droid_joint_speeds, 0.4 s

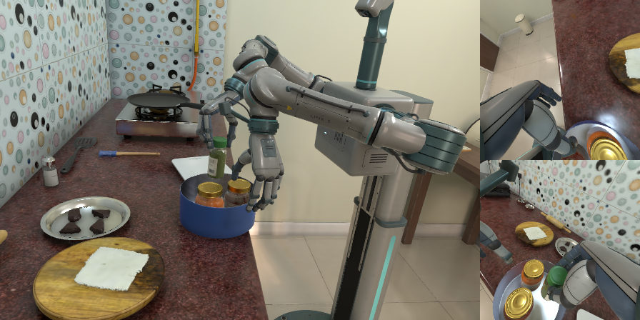R joints 123 13 77 89 72 66 -118, 542 156 197, -3 31 -95, 99 15 1, 31, tips 15 20 122, 21 68 123, 4 66 123, -12 59 119, -27 61 108. L joints 119 67 76 105 42 132 -85, 514 314 142, 25 -36 -90, 23 -88 42, 74, tips 15 -3 122, 21 -92 122, 4 -92 123, -13 -92 119, -28 -93 103. Torso joints 781. Camera 727 994 501, -26 -89 -37, -97 25 7

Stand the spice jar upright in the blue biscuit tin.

[-0.03, -0.01, -0.02, 0.00, -0.02, -0.02, 0.02, 0.82, 0.001, 0.006, -0.001, -0.001, -0.003, -0.001, 0.000, 0.000, 0.000, 0.000, 0.000, 0.000, 0.000, 0.000, 0.000, 0.00, 0.00, 0.00, 0.00, 0.00, 0.00, 0.00, 0.20, 0.000, 0.000, 0.000, 0.000, 0.000, 0.000, 0.000, 0.000, 0.000, 0.000, 0.000, 0.000, 0.000, 0.000, 0.000, 0.000]
